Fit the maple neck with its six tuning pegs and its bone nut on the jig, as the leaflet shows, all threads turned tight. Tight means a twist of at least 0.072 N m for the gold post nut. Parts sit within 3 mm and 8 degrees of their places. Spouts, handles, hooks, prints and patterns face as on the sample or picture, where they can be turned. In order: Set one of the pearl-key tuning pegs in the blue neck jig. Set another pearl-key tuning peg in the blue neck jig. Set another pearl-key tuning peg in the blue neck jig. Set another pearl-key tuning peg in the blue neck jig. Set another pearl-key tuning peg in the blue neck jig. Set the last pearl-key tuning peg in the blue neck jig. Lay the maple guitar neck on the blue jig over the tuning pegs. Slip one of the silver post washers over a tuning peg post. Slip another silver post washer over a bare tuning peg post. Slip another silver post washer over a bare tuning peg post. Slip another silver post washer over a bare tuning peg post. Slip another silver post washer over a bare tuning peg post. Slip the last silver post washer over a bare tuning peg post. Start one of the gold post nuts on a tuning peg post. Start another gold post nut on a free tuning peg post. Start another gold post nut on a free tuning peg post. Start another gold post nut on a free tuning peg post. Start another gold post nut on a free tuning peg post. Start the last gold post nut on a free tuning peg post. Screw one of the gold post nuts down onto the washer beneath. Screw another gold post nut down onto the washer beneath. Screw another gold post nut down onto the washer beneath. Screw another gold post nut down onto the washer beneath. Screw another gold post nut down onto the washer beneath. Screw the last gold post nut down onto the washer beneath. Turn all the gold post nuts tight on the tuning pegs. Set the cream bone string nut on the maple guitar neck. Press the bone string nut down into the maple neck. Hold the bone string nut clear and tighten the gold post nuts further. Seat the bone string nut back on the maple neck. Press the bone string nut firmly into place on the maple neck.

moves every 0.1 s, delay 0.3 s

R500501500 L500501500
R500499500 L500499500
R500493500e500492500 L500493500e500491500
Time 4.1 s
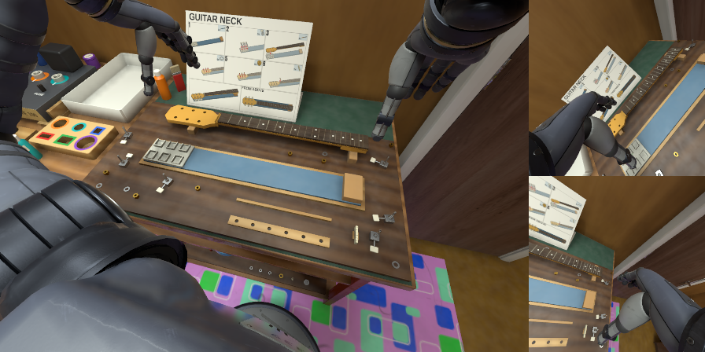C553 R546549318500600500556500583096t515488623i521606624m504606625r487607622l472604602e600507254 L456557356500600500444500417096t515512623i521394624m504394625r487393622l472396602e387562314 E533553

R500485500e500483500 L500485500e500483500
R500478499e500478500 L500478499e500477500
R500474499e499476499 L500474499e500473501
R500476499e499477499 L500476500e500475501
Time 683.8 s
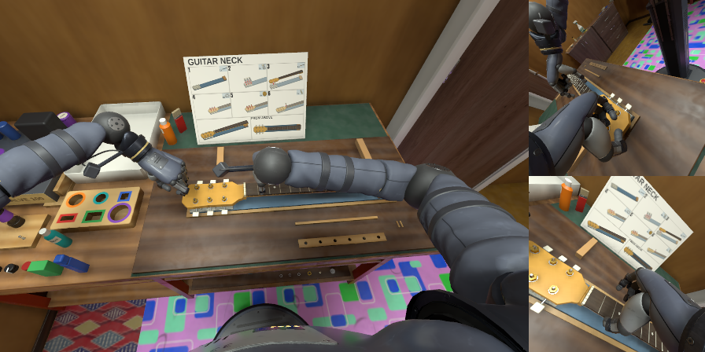C553 R504629344499600500494500600038t515510624i515583626m506544574r490540565l478540558e590589307 L441635339502600499414502550009t517471606i518438607m506457573r490460565l479461559e390570290 E491554

R555501504e546475469 L510506509500520500500
R546500504 L505504505500512500500
R533501503 L502503502
R520501502 L500502501
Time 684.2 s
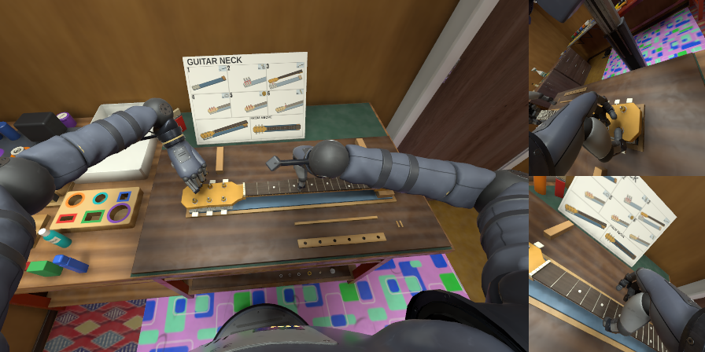C553 R531628345499600500494500600038t515510624i515583626m506544574r490540566l479539559e612579294 L449639345502600498447503585009t517470607i518436608m506457574r490460566l478461560e409571302 E491554

R508501501
R502501500
hold
R500501500
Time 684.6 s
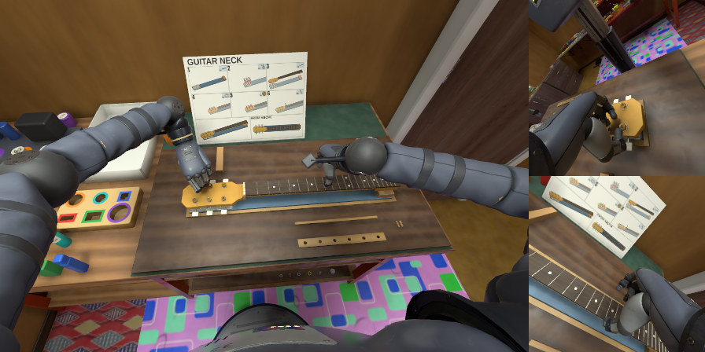C553 R544628347499600500494500600038t515510624i515583626m506544574r490540566l479539559e620574288 L450639346502600498453503588009t517470607i518436608m506457574r490460566l478461560e412571303 E491554

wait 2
L500501500500501500500
hold
L500504499500500500500
L499508499501498500500
L499511499
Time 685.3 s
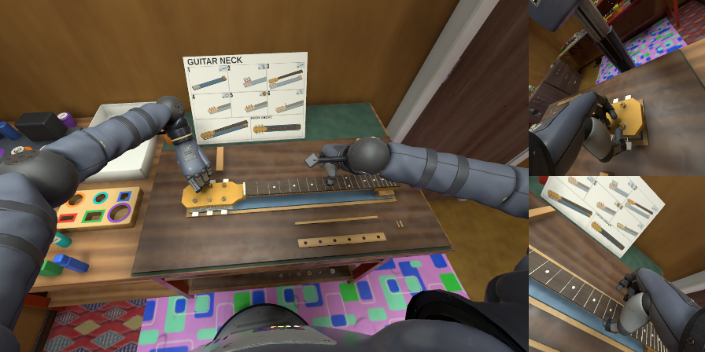C553 R544628346499600500494500600038t515510624i515583626m506544574r490540566l479539559e620574288 L450639346502600498454503589009t517470607i518436608m506457574r490460566l478461560e412571303 E491554

L499512500
L501510500t500495500i500505500
L501506500500501500500
Li500506499
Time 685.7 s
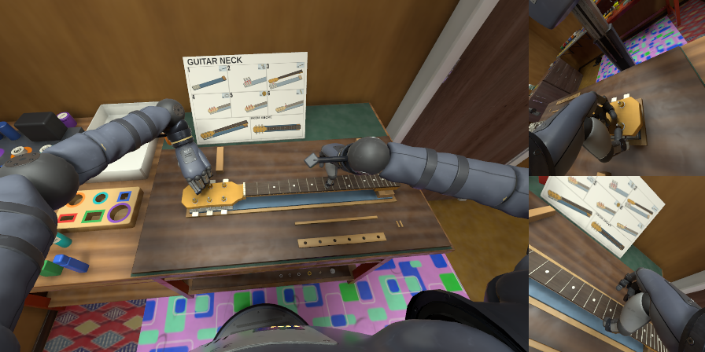C553 R544628346499600500494500600038t515510624i515583626m506544574r490540566l479539559e620574288 L450642346502600498452502588009t517470607i518436608m506457574r490460566l478461560e412573303 E491554

Lt501502499i501506499
Li500503500
Lt501493495i502508495m500500499r500500499l501500499
Lt501483491i503515490m500500497r500500497l501500497
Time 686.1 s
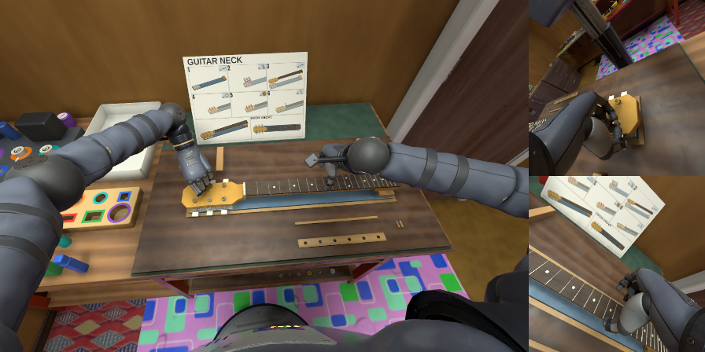C553 R544628346499600500494500600038t515510624i515583626m506544574r490540566l479539559e620574287 L450644346502600498453502588003t517467607i518441608m506457574r490460566l478461560e413574302 E491554

Lt503478487i505519485
Li504520485m500500497r500500497l501500497
Lt502478486i504522484m500500497r500500497l501500497
L499501500500502500500t503478486m500500497r500500497
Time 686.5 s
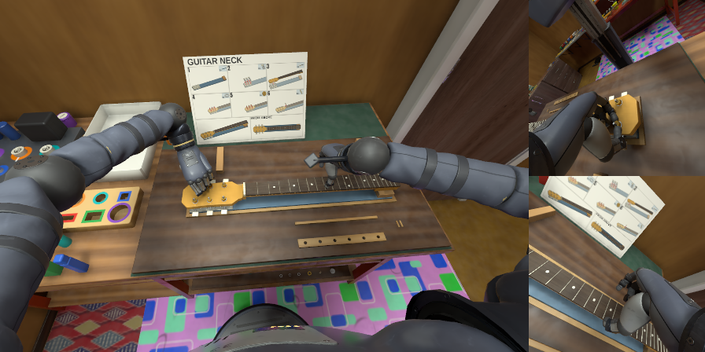C553 R544628346499600500494500600038t515510624i515583626m506544574r490540566l479539559e620574288 L450644346502600498453502588002t518466606i519443608m506457572r490460564l479461558e413574303 E491554

L499502500500506500500m500500497r500500497l500500498
L499502499500512500500i505522483m500500497r500500497l500500498
L499502499500517501500
L498502499500520501500m500500497r500499498l500499498
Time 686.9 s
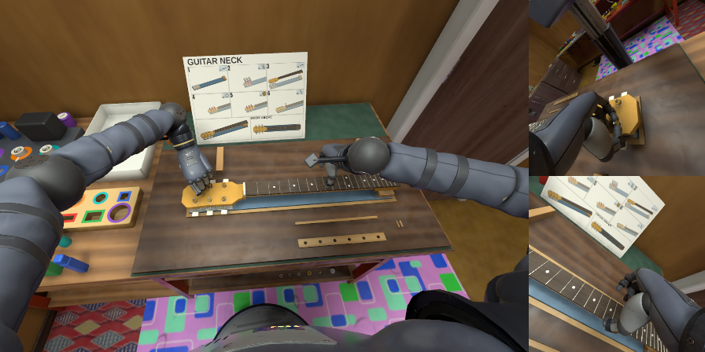C553 R544628346499600500494500600038t515510624i515583626m506544574r490540566l479539559e620574288 L450644346502600498455502589001t518465606i519442608m506457568r490460561l479461555e414574303 E491554

L498502499500521500500
L497502499500521500500e511495505
L497502499500521500500m500499499r499499499l500499499
L497502499500519500500
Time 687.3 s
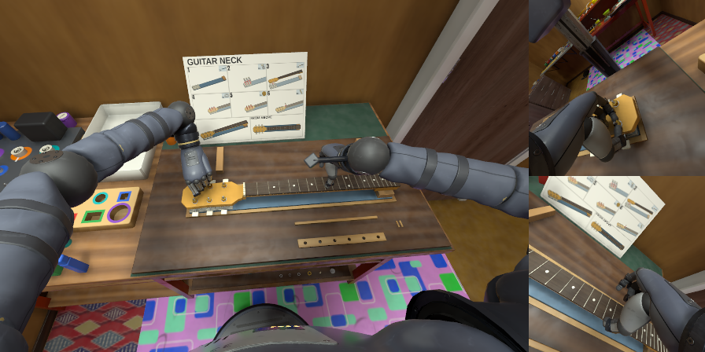C553 R544628346499600500494500600038t515510624i515583626m506544574r490540566l479539559e619574288 L450644346501600498479502598001t520465606i518443608m506456565r491460558l479460552e420573305 E491554

L496502499500516500500
L496502500500510500500m500499499r500498499l500499499
hold
hold
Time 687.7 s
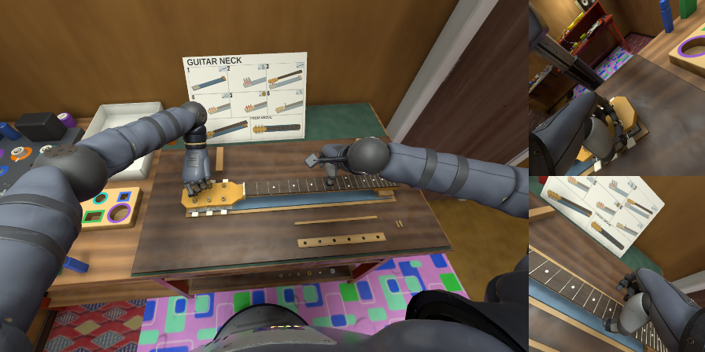C553 R544628346499600500494500600038t515510624i515583626m506544574r490540566l479539559e619574288 L449644346500600498507502600002t521465606i518442609m506456563r490459557l478459551e423571307 E491554

L496502500500501501500
hold
hold
hold
